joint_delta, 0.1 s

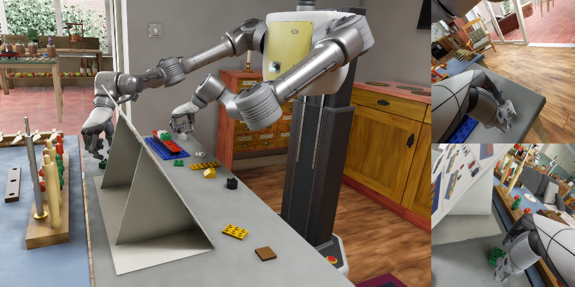R joints 58 29 -53 73 65 -55 10, 771 -73 38, -10 12 -99, 77 64 0, 15, tips 16 28 122, 17 73 124, 7 47 80, -11 44 71. L joints 62 12 -90 112 21 -73 88, 433 -222 23, -9 -12 -99, -82 58 0, 5, tips 17 -36 123, 18 -66 124, 7 -47 78, -11 -44 69. Torso joints 669. Base. Camera 985 863 414, -52 -79 -33, -85 53 5

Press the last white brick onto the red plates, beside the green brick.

R500500500500500500500499t500500500i500500500m500500500r500500499 L509503511513513488498495t501488495i502513494m500500498r500500497 B500500500
